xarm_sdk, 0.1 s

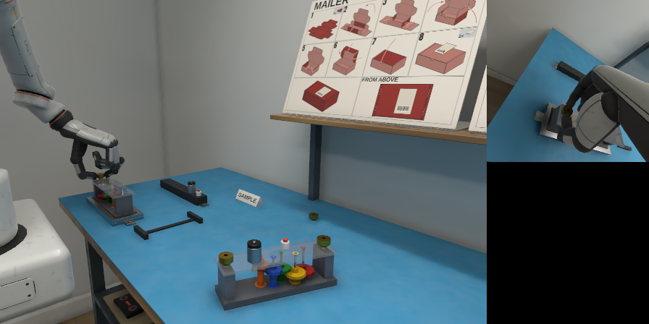R 395 457 73, 4 0 -100, 98 -18 4, 8, tips 23 45 155, 25 85 157, 9 63 98, -14 59 88, -31 58 79. Base. Camera 93 -605 361, 61 76 -23, 78 -62 -1
arm.set_servo_cartesian([395.0, 457.5, 72.8, 177.7, -0.5, 79.6])
arm.set_gripper_position(48)
arm.move_thumb(23.2, 45.1, 154.7)
arm.move_index(25.3, 84.7, 157.0)
arm.move_middle(8.8, 63.4, 98.2)
arm.move_ring(-14.1, 59.3, 88.4)
arm.move_little(-31.0, 57.7, 79.3)
base.move(0.0, 0.0, 0.0)

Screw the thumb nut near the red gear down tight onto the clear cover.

arm.set_servo_cartesian([395.3, 457.8, 73.0, 177.7, -0.5, 79.5])
arm.set_gripper_position(85)
arm.move_thumb(24.4, 41.6, 154.6)
arm.move_index(25.4, 89.1, 156.9)
arm.move_middle(8.8, 63.4, 97.7)
arm.move_ring(-14.1, 59.3, 88.6)
arm.move_little(-30.7, 57.7, 79.3)
base.move(0.0, -0.1, 0.0)
